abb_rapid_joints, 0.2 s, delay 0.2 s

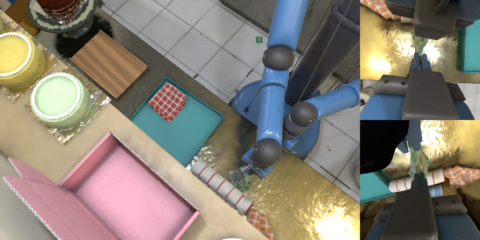R joints -32 39 58 -3 -92 -145, 593 87 961, 10 -1 -99, 5 100 0, 3. L joints -21 -3 114 -10 -80 17, 506 90 966, 54 -2 -84, -6 -100 -1, 9. Torso joints 776. Base. Camera 864 76 2078, -20 -26 -94, -68 73 -5
T_ROB_R: MoveAbsJ [-31.9,39.0,58.0,-3.4,-92.3,-145.3], vmax, fine, tool0;
T_ROB_R: g_MoveTo 2.8;
T_ROB_L: MoveAbsJ [-21.5,-2.7,113.7,-10.2,-80.2,17.0], vmax, fine, tool0;
T_ROB_L: g_MoveTo 9.1;
Set_torso [775.6];
Set_base [0.0,0.0,0.0];

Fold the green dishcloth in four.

T_ROB_R: MoveAbsJ [-32.6,38.7,54.7,-3.5,-88.7,-144.4], vmax, fine, tool0;
T_ROB_R: g_MoveTo 4.1;
T_ROB_L: MoveAbsJ [-21.0,-4.6,111.9,-10.1,-76.4,17.3], vmax, fine, tool0;
T_ROB_L: g_MoveTo 5.1;
